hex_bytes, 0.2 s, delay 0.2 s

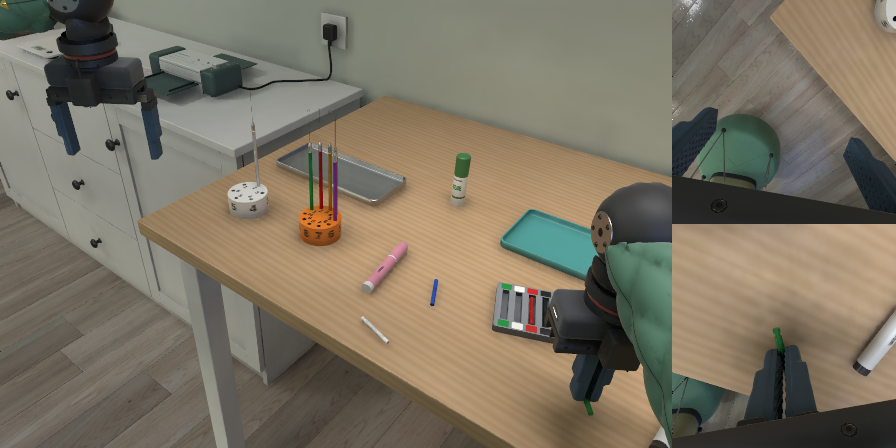R 273 491 402, -1 100 0, 100 1 -8, 5. L -310 348 700, 0 100 0, 99 0 -10, 110. Camera 1338, 0 56 83, 100 0 0

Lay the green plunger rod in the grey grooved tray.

A2B7348078078058AAFFF7FE806800800800802000
